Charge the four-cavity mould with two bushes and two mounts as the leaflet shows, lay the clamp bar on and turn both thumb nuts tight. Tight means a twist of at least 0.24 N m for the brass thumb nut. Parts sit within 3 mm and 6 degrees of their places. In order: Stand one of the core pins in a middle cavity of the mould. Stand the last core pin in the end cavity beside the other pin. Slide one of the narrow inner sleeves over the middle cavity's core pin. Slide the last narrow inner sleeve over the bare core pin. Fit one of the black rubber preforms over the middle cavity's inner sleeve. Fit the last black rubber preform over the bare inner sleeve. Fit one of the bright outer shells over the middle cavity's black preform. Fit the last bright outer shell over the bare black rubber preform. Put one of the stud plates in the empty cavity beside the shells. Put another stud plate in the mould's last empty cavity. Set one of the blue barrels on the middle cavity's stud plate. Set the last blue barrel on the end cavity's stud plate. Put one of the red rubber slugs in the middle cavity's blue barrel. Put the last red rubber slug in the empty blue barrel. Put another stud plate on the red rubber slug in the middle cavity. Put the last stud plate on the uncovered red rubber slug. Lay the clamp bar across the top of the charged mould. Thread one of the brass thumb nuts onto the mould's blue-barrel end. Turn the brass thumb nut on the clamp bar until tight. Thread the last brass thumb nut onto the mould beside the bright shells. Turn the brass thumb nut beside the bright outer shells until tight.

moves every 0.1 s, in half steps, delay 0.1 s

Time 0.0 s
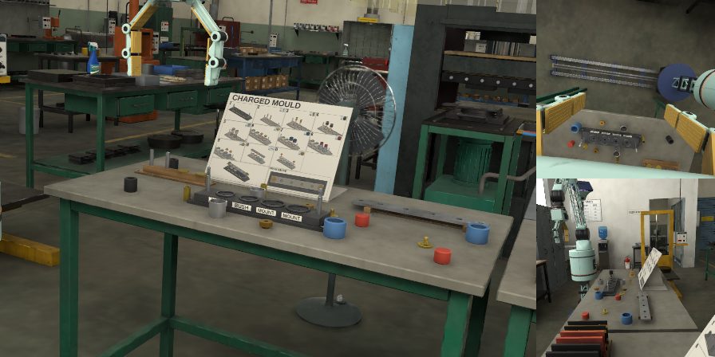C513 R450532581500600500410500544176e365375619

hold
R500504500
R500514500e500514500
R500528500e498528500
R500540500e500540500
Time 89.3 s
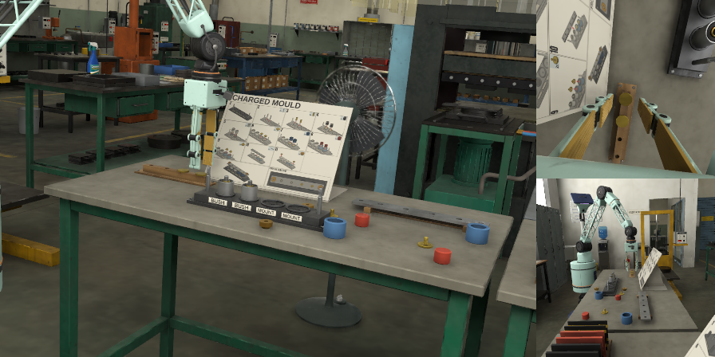C513 R455603726500600499456499410063e388427692

hold
hold
hold
hold
R500514502
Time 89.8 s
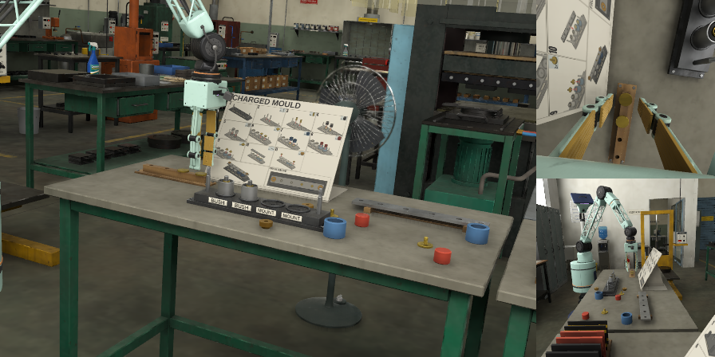C513 R455603726500600500456500410063e388427692

R500528502
R500532502
R500520500
hold
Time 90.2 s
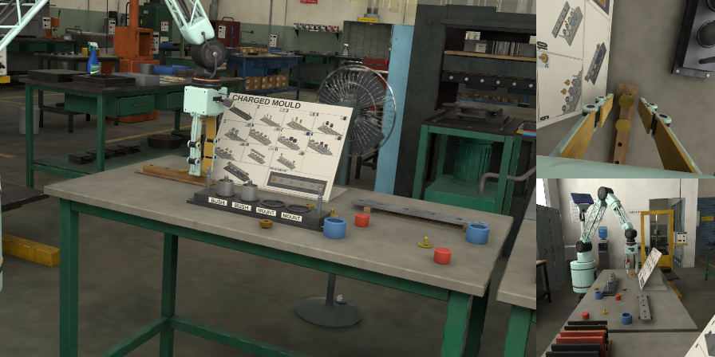C513 R455608726499600500456500410063e391429693

hold
hold
R500500500500500500464
hold
hold
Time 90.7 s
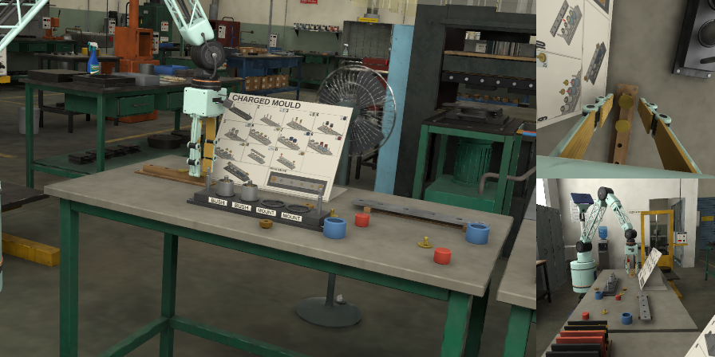C513 R455608726500600500456500410063e392430694

hold
hold
hold
hold
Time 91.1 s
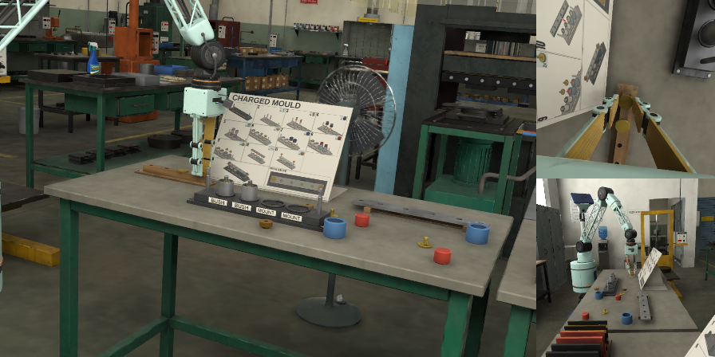C513 R455608726500600500456500410035e392430694

hold
R500490500
R500480500
R500468500
R502460498
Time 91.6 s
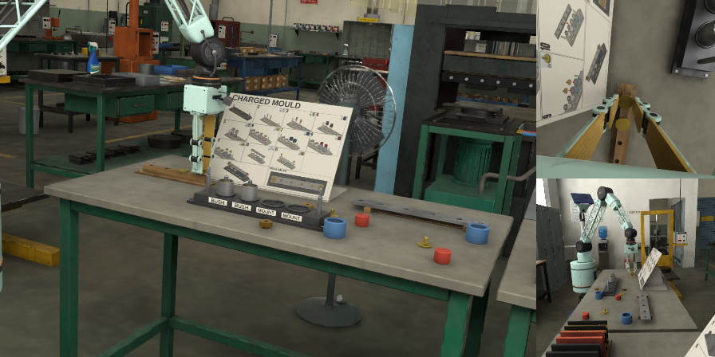C513 R455606726500600500456500410035e390429693

R514454485
R529452471
R554462452
R569476435
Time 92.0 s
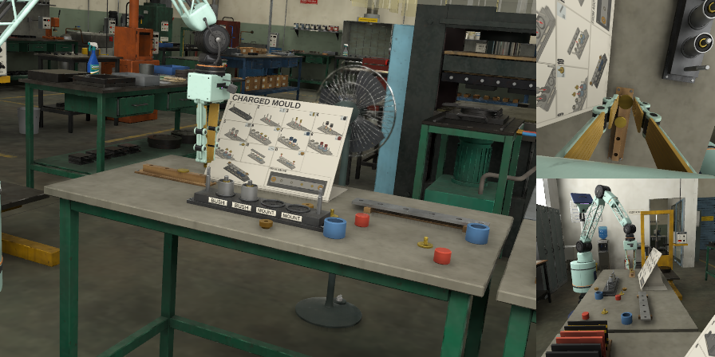C513 R459596722500600500456500410035e387425689

R577488422
R575492418
R572490415
R568492413
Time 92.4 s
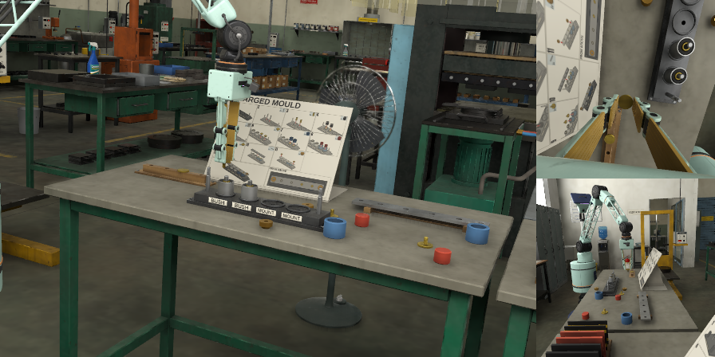C513 R475593705498600501456500410035e394427679

R566492411
R564492410
R562492408
R560494408
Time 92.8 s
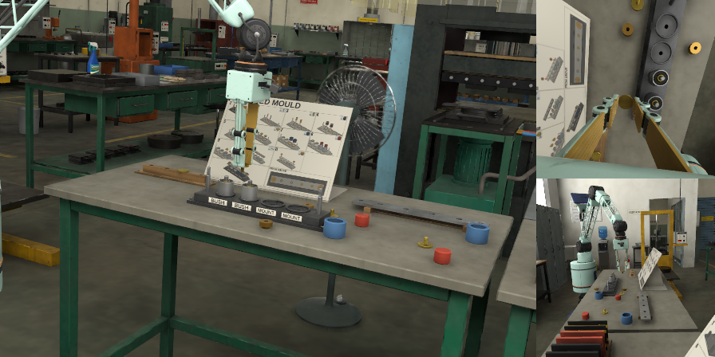C513 R489591686499600501456501410035e400430669

R561498406
R560502408
R558512410
R553526417
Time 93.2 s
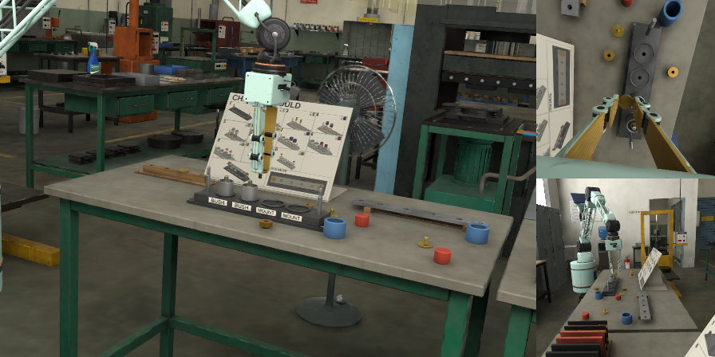C513 R501590667498600501456501410035e407434659

R543540436
R529548457
R514544479496500496500
R505530494
